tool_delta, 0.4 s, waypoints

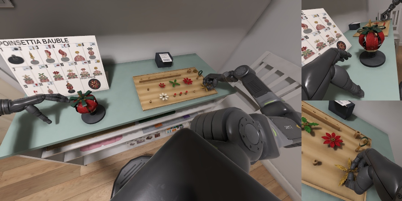R 421 488 506, -20 98 -5, -28 -1 96, 3, tips 18 31 106, 19 55 109, 6 44 68, -10 41 61, -22 40 55. L -416 446 249, 53 85 -1, -46 29 -84, 96, tips 15 12 123, 21 -106 124, 4 -106 125, -13 -107 122, -28 -104 102. Base. Head -43 49. Camera 1307, 5 80 60, 100 -7 0

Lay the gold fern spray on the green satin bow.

R503499492500500500498t500499500i501496498m500500500r500500500l500500500 L500500500 B500500500
